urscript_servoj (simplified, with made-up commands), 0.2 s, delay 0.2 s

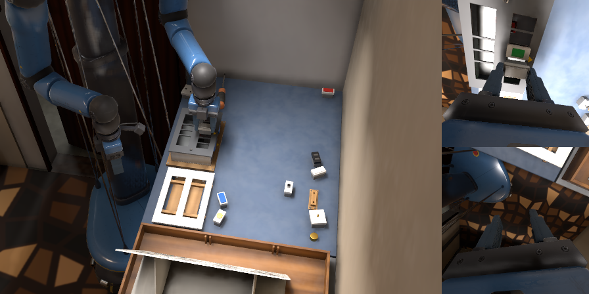R joints -15 -22 130 0 -108 120, 284 -161 989, 0 0 -100, 97 -25 0, 53. L joints -14 -26 122 0 -96 -30, 265 168 932, 0 0 -100, 70 71 0, 44. Torso joints 833. Base. Camera 1297 -475 2214, -54 37 -75, 56 83 0
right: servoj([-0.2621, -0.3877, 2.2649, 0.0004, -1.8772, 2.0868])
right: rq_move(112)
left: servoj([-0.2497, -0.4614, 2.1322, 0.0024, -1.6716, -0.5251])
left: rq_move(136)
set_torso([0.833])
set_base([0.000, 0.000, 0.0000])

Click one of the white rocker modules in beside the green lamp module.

left: servoj([-0.2489, -0.4607, 2.1192, 0.0022, -1.6589, -0.5264])
left: rq_move(159)
set_base([0.000, 0.000, -0.0007])
